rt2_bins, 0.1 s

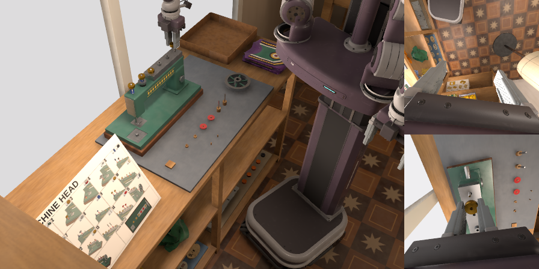R 344 -539 289, 0 -1 -100, -34 94 -1, 25. L 294 359 432, 0 0 -100, 0 100 0, 94. Base. Camera 1072 623 1230, -41 -55 -73, -80 60 -1

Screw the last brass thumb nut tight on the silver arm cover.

0 128 128 126 128 128 128 255 128 128 128 128 128 128 0 128 128 128
